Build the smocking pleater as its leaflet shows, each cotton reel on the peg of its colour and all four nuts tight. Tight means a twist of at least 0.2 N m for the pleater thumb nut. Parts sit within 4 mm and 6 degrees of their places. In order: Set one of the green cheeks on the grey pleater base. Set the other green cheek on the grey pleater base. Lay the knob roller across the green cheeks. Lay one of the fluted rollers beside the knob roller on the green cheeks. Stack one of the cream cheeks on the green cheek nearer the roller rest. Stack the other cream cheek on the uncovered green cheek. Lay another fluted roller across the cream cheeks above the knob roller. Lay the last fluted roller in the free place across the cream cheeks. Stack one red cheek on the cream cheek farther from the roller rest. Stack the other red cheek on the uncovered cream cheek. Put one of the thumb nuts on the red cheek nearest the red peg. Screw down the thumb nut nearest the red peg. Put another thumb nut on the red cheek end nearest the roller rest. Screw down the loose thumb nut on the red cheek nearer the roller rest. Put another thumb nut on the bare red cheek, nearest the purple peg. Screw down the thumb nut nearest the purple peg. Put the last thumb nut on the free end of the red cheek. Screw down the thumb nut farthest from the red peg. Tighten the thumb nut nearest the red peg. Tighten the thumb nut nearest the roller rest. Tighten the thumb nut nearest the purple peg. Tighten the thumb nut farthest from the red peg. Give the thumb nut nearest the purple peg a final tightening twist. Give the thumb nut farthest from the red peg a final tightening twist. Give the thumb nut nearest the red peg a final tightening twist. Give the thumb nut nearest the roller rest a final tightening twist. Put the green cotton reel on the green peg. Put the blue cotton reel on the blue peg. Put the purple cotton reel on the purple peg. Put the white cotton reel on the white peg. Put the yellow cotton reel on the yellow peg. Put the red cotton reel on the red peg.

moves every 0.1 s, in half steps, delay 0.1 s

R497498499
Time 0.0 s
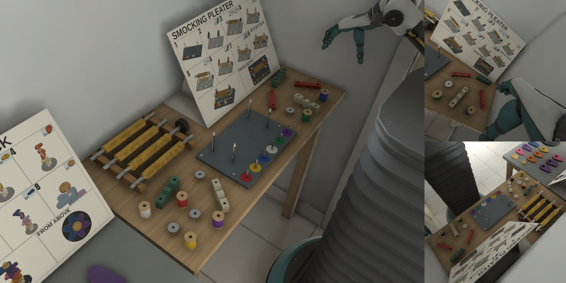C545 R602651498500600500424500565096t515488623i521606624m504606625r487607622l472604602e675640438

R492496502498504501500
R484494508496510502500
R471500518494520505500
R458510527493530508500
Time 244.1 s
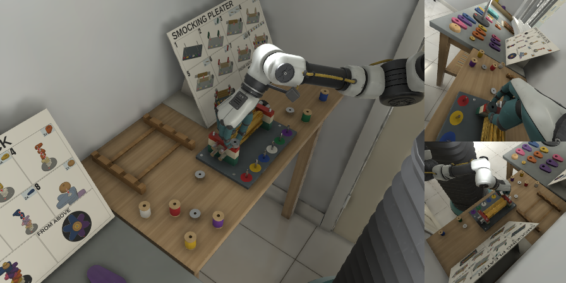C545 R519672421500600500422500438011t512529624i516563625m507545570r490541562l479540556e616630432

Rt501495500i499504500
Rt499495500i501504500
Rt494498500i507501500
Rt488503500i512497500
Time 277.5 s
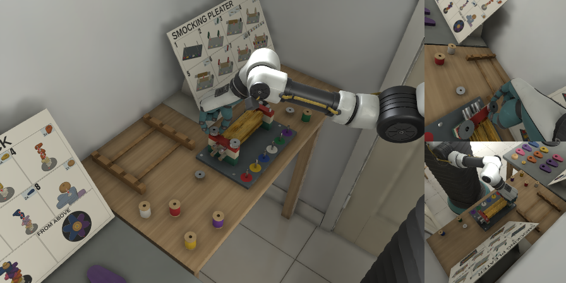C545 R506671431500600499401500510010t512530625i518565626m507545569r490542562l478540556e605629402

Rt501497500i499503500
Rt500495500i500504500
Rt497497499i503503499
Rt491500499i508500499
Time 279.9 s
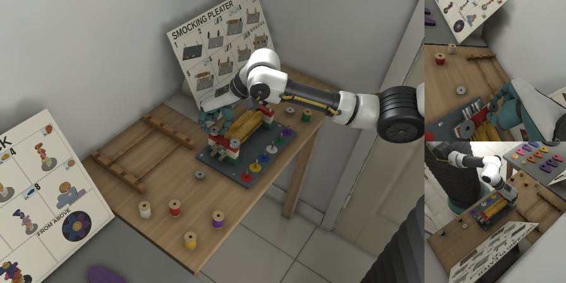C545 R507672431500600499401500510016t515526624i515569626m507545569r490542562l478540556e605629402

Rt485506500i514494500
Rt490508500i510492500
Rt498510500i502491499
Rt507513499i495487497
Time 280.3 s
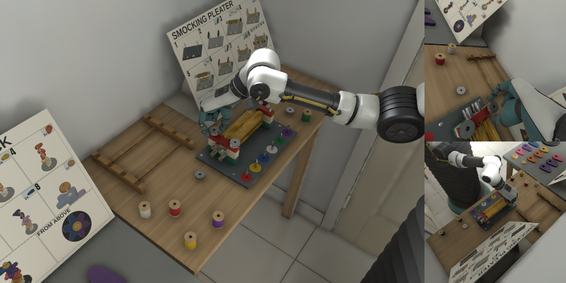C545 R506672431500600499401500511010t499530625i530564626m507545569r490542562l478540556e605629402

Rt511515497i492485495
Rt513510499i494489497
Ri494490496
Rt513509498
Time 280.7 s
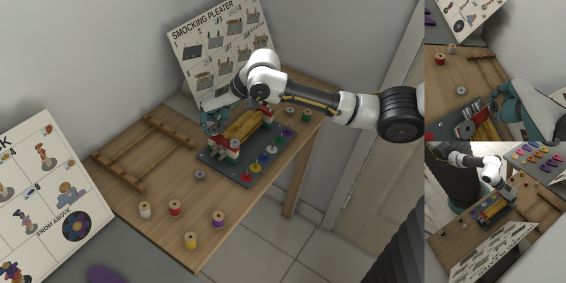C545 R506672431500600499401500510002t501536624i528559626m507545569r490542562l478540556e605629402

Rt513511497i494489495
Rt513512496i494488495
Rt513513496i494487495
Rt512514495i494486495
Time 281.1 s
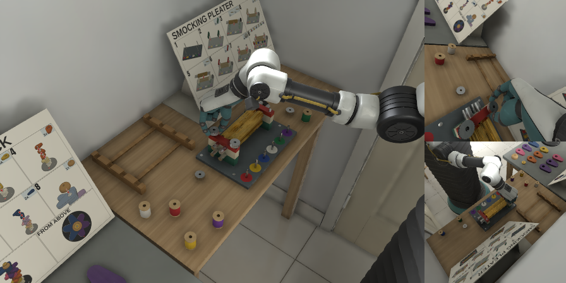C545 R506672431500600499401500510007t507532625i524563626m507545569r490542562l478540556e605629402

hold
Rt509516494i497485495
Rt502499499i497501499
Rt501496500i499504500
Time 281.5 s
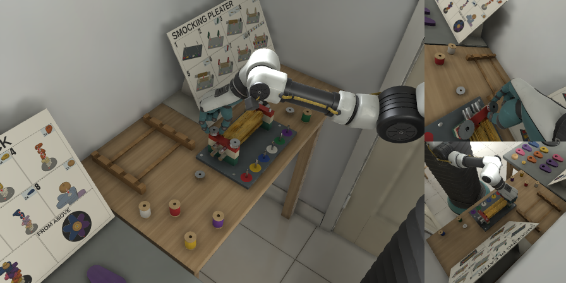C545 R506672431500600500401500510011t514529625i516565626m507545569r490542562l478540556e605629402

Rt499496500i500504500
Rt496497500i504502500
Rt490501500i510499500
Rt486505500i514495500
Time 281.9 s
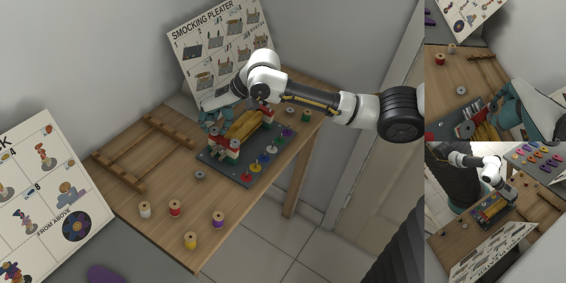C545 R507671431500600499401500511017t514525625i516569626m507545569r490542562l478540556e605629402

Rt487507500i513493500
Rt494509499i505492499
Rt504512499i497489498
Rt511515498i493486496
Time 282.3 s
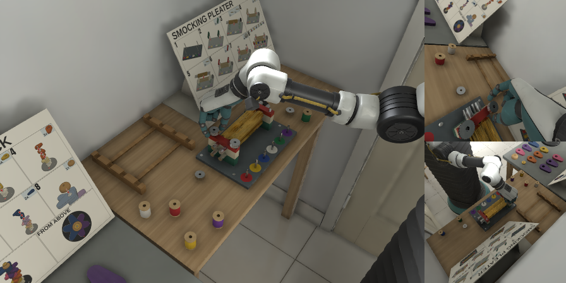C545 R506672431500600499401500511007t499532625i531562626m507545569r490542562l478540556e605629402

Rt513510500i493489497
Rt513509499
Ri494489496
Rt512511497i494488495
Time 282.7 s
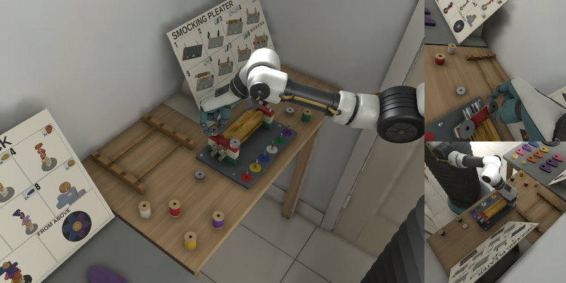C545 R506671431500600500401500510004t503534625i527561626m507545569r490542562l478540556e605629402

Rt512512496
Rt513513496i494488495
Rt512514495i494487494
Rt512515495i495486495
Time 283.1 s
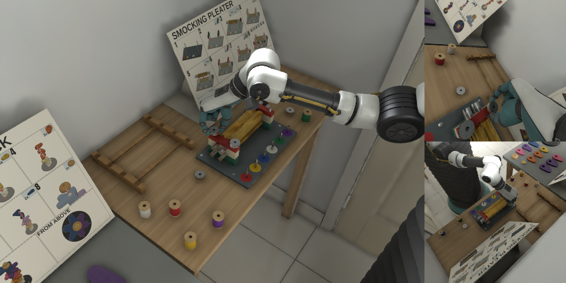C545 R506671431500600499401500510008t507531625i523563626m507545569r490542562l478540556e605629402

Ri497485495
Rt503500500i497500500
Rt501497500i499502500
Rt500495499i500504499
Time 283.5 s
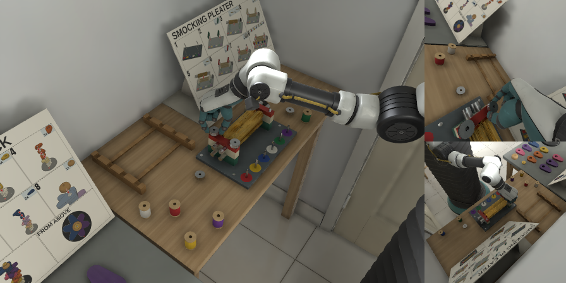C545 R506672431500600500401500510011t515529625i515566626m507545569r490542562l478540556e605629402

Rt498497499i502503499
Rt492499500i507501500
Rt487503500i512497500
Rt486507500i514493500
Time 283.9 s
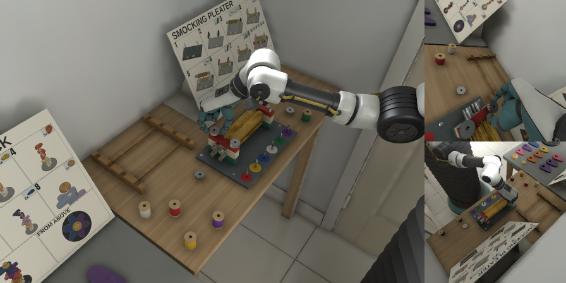C545 R507672431500600499401500511017t512525624i518569625m507545569r490542562l478540556e605629402

R501496499t491508500i509492500
Rt500510500i501490499
Rt509514499i494487497
Rt512515498i492485496
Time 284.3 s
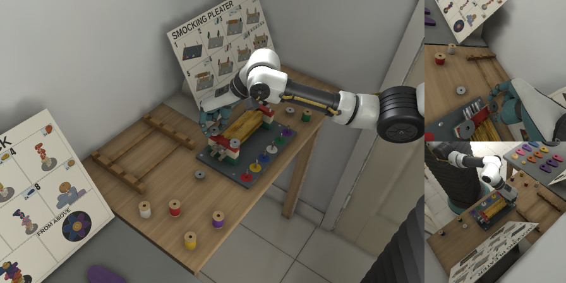C545 R507672431500600499401500511004t499533625i531560625m507545569r490542562l478540556e605629402

Rt513509499i493489497
hold
Rt513509498i494489495
Rt513511497i494489495
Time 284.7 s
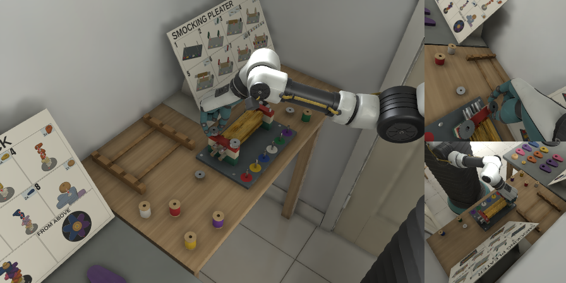C545 R506671431500600499401500510004t503534625i527560626m507545569r490542562l478540556e605629402

Rt513512496i494488495
Rt513513495i494487494
Rt512515495i495486495
Ri496485495
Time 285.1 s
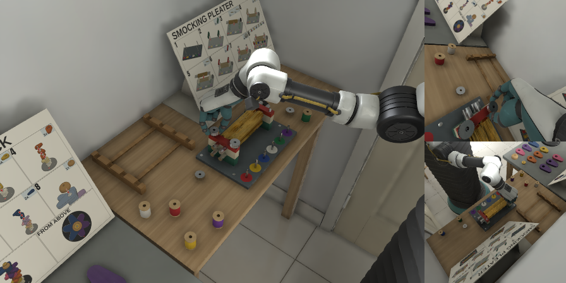C545 R506672431500600499401500510009t509531625i522564626m507545569r490542562l478540556e605629402

Rt508516495
Rt501499499i497501499
Rt500495499i499504499
hold
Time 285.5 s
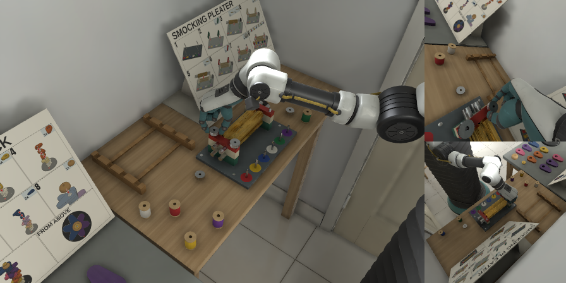C545 R506672431500600500401500510011t515529625i516566626m507545569r490542562l478540556e605629402

Rt495497500i505502500
Rt489501500i511499500
Rt485506500i514495500
Rt487508500i511493500
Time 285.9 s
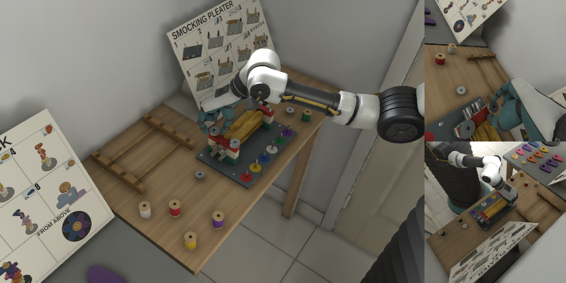C545 R507672431500600499401500511017t510525624i521569625m507545569r490542562l478540556e605629402

Rt496509500i503491500
Rt506513499i496488498
Rt512515498i493485496
Rt514509499i494489496
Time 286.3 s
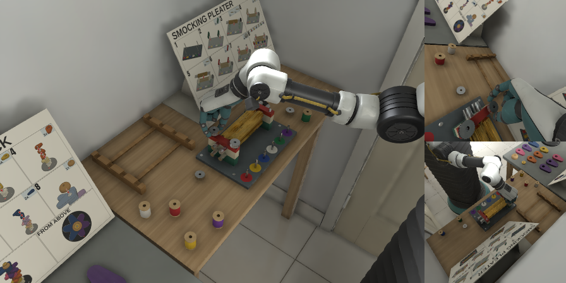C545 R506672431500600499401500511002t500535624i529560625m507545569r490542562l478540556e605629402

Ri494489496
Ri494489496
Rt512511497i493488495
Rt512512496i493488495
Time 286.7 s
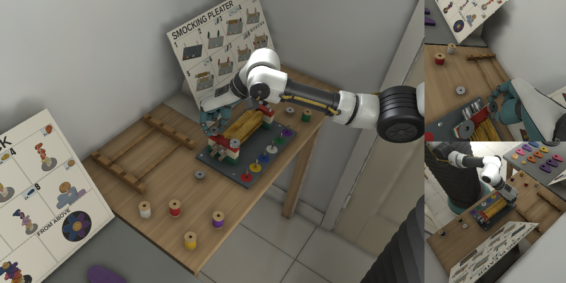C545 R506671431500600500401500510005t504533625i527561626m507545569r490542562l478540556e605629402

Rt513513496i494487495
Rt512514495i495486495
Rt511515495i496485495
Ri497485495
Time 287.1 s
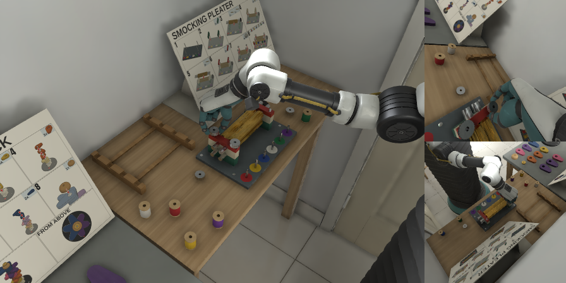C545 R506672431500600500401500510009t510530625i520564626m507545569r490542562l478540556e605629402

Rt503500499i497500499
Rt501497499i499503499
Rt500495500i500504500
Rt497497500i503503500
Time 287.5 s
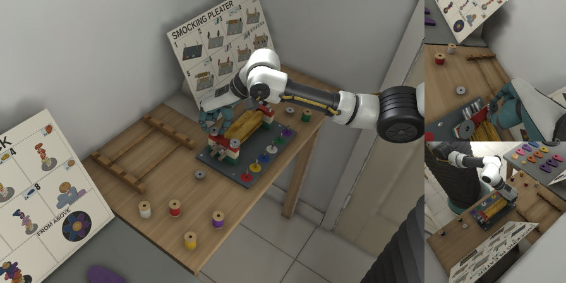C545 R506672431500600499401500510013t515528624i515567625m507545569r490542562l478540556e605629402

Rt491500500i508500500
Rt486504500i513496500
Rt486507500i513493500
Rt492508500i507492500
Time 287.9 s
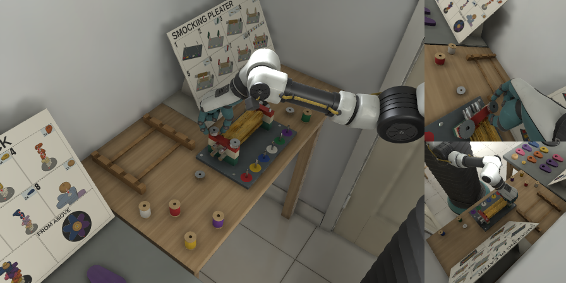C545 R507672431500600499401500511015t507526624i523568626m507545569r490542562l478540556e605629402

Rt502511499i499490498
Rt510514498i493486496
Rt512514498i493485495
Rt513509499i494489496
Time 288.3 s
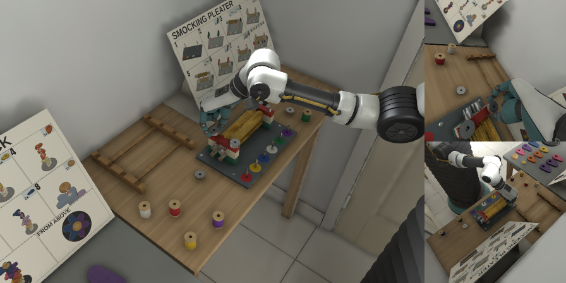C545 R507672431500600499401500511002t501536624i529560625m507545569r490542562l478540556e605629402

Rt513509499
Rt513509498i493489496
Rt513511497i493488495
Rt513512496i493488495
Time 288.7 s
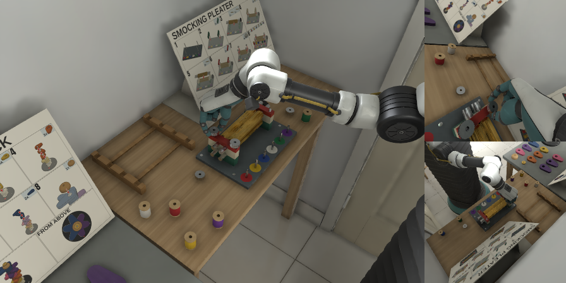C545 R506672431500600499401500510005t504533625i526561626m507545569r490542562l478540556e605629402

Rt513514495
Ri496486495
Rt510516495i497485495
hold
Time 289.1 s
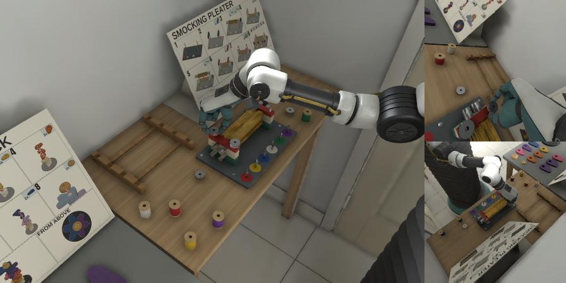C545 R506672431500600500401500510010t512530625i519565626m507545569r490542562l478540556e605629402

Rt501498500i498502500
Rt499495500i499504500
Ri501504500
Rt493498499i506502499
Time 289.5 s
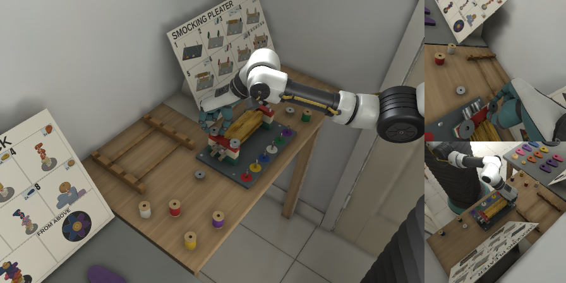C545 R507672431500600499401500510014t515528625i515568626m507545569r490542562l478540556e605629402

Rt488502500i512498500
Rt485506500i514494500
Rt490508500i510492500
Rt498510499i502491499
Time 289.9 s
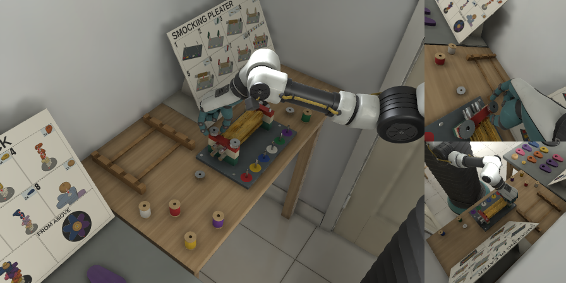C545 R507672431500600499401500511014t503527625i527567626m507545569r490542562l478540556e605629402

Rt507513498i495487497
Rt511515498i492485496
Rt513509499i494489496
Ri494489496
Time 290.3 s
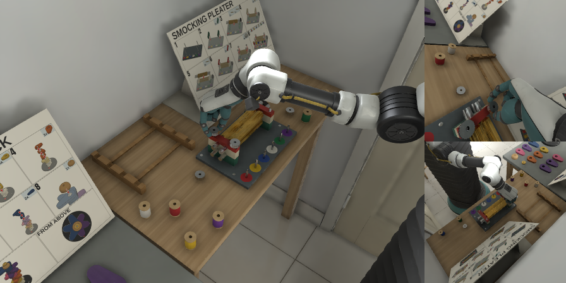C545 R506672431500600499401500511001t501536624i529559625m507545569r490542562l478540556e605629402

Rt513510498
Rt513511497i494489495
Rt513512496i494488495
Rt513513496i493487495
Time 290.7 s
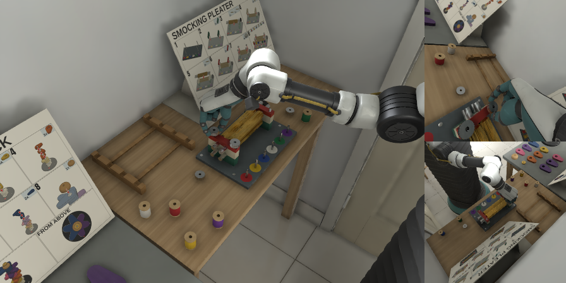C545 R506672431500600499401500510006t505533625i526561626m507545569r490542562l478540556e605629402

Rt512514495i494486495
Ri495485495
Rt509516495i498485495
Rt502499499i498501499
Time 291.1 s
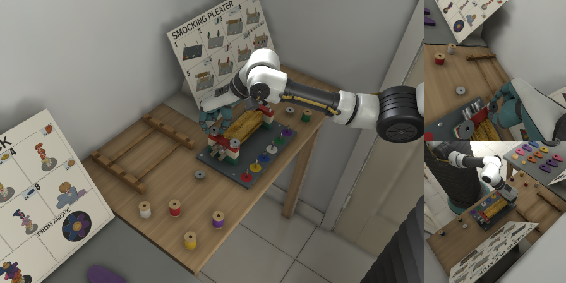C545 R506672431500600500401500510010t513530625i517565626m507545569r490542562l478540556e605629402

Rt500496500i499504500
Rt499495500i500504500
Rt496497500i504502500
Rt490501500i510499500
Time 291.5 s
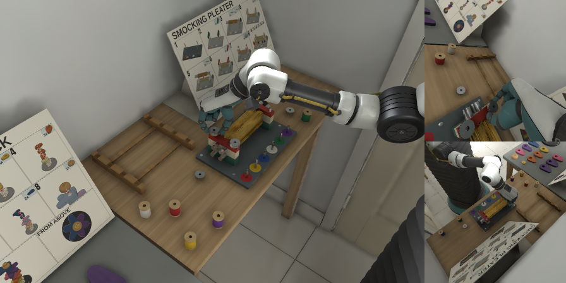C545 R507672431500600499401500510016t515526625i515568626m507545569r490542562l478540556e605629402

Rt486505500i514495500
Rt486508500i512493500
Rt494509499i505492499
Rt504512499i497489498
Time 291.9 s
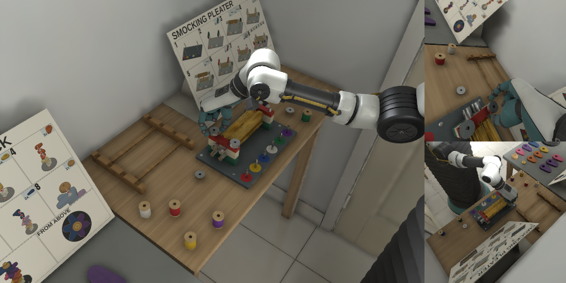C545 R507672431500600499401500511011t501529625i529565626m507545569r490542562l478540556e605629402

Rt511514498i493486496
Rt514509499
Ri494489496
Ri494489496
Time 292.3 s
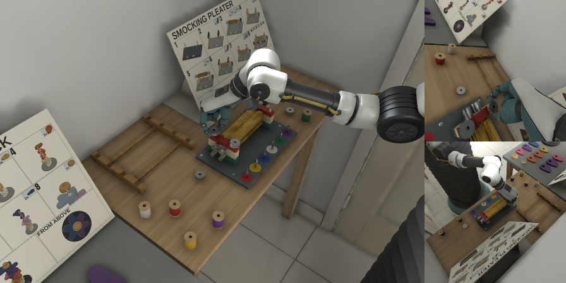C545 R506672431500600499401500511002t501536624i528559625m507545569r490542562l478540556e605629402

Rt512510497i493489495
R503498497t512512496
Rt513513496i494487495
Rt512514495i495487495
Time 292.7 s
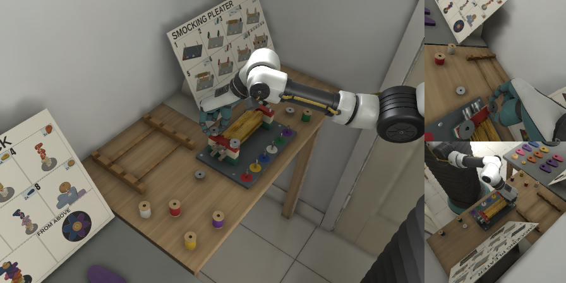C545 R506672431500600499401500510007t506532625i524563626m507545569r490542562l478540556e605629402

Rt511515495i495486495
Rt510516495
Rt503499500i496500500
Rt501497500i498502500
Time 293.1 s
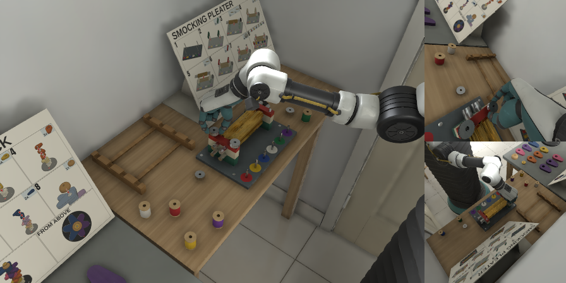C545 R506672431500600499401500510010t514530625i516565626m507545569r490542562l478540556e605629402

Rt500495500i499504500
Rt498497499i502503499
Rt493499500i508501500
Rt487503500i513497500
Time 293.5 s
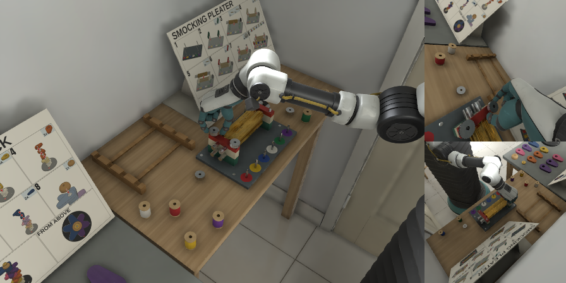C545 R507672431500600499401500510016t514525625i515569625m507545569r490542562l478540556e605629402

Rt486507500i514493500
Rt491508500i508492500
Rt500511499i500490498
Rt509514499i494487497
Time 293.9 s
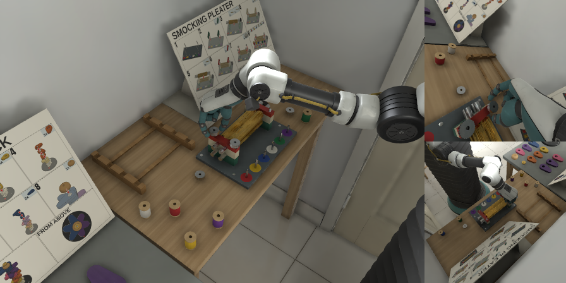C545 R507672431500600499401500511009t499531625i531563626m507545569r490542562l478540556e605629402

Rt512515498i493485496
Rt513509499i494489497
Ri494489496
Rt513509498i493489495
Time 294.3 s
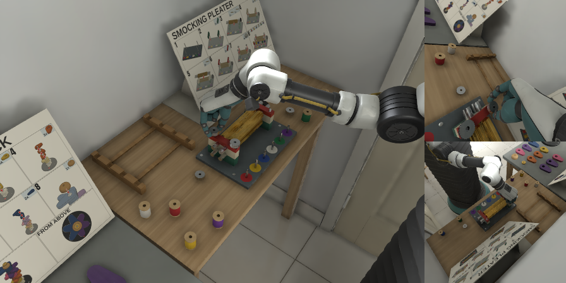C545 R507672431500600499401500510001t502536625i529559626m507545569r490542562l478540556e605629402

Rt513510497i493488495
Rt513512496i493488495
Rt512513495i494487494
Rt511515495i495486495
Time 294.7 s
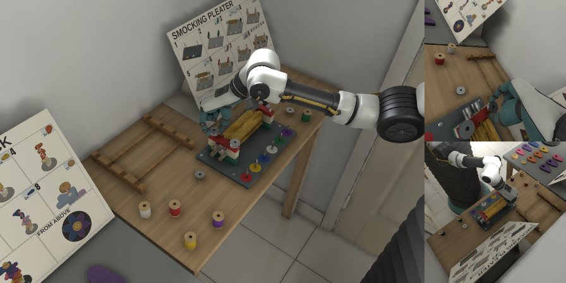C545 R506672431500600499401500510008t507531625i523563626m507545569r490542562l478540556e605629402

Rt510516495i497485495
Ri498484495
Rt502498499i498501499
Rt500495499i499504499
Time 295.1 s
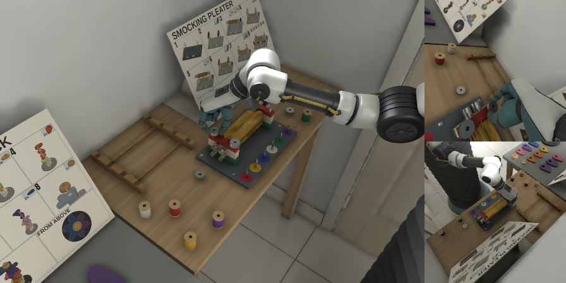C545 R507672431500600500401500510010t515530625i516565626m507545569r490542562l478540556e605629402

Ri501504500
Rt494497500i505502500
Rt489501500i511498500
Rt485506500i514494500
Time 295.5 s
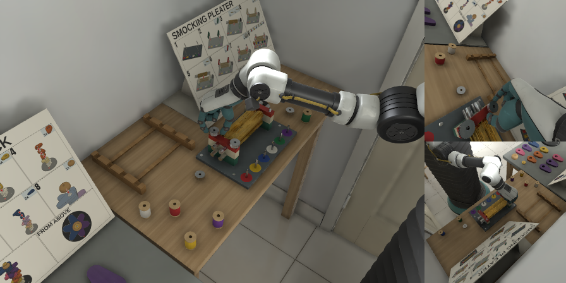C545 R507672431500600499401500511017t514525624i517569625m507545569r490542562l478540556e605629402

Rt487508500i511493500
Rt496509500i503492499
Rt506512500i496488498
Rt512515498i493485496
